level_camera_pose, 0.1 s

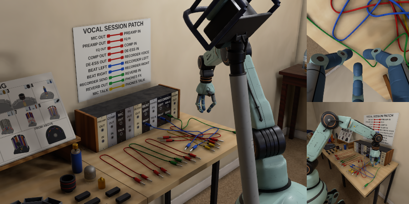R 264 671 1769, 0 100 0, -91 0 42, 22, tips 0 -19 147, 16 10 146, -16 9 146. Base. Camera 782, 0 33 94, 100 0 0
R566668692500600500409500542022t500500500i500500500m500500500 B500500500

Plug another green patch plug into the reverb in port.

R576670689500600500433500574022
